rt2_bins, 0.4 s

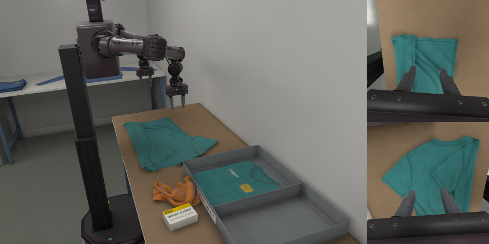R 397 -231 1083, 0 0 -100, -100 -3 0, 51. L 316 246 1082, 0 0 -100, 100 2 0, 48. Base. Camera 14 -1662 1645, 25 88 -40, 95 -30 -5

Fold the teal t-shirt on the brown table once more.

0 128 128 122 128 128 128 137 129 128 122 128 128 128 144 128 128 128
